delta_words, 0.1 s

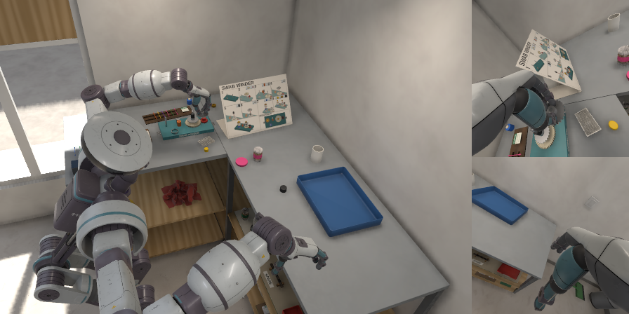R 238 1073 708, 0 100 0, 96 0 27, 119, tips 21 -14 152, 30 130 154, 6 130 155. L -136 1213 1763, 0 100 -1, -79 0 -62, 14, tips 21 -41 152, 33 -77 154, 8 -74 154. Base. Camera 1387, 3 66 75, 100 -4 0

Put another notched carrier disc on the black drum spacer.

R right 0 tipaway 0t500500500 L left 31 down 3 away 45 tipaway 1 ccw 3 close 14t500491497i499504499m500504498 B500500500
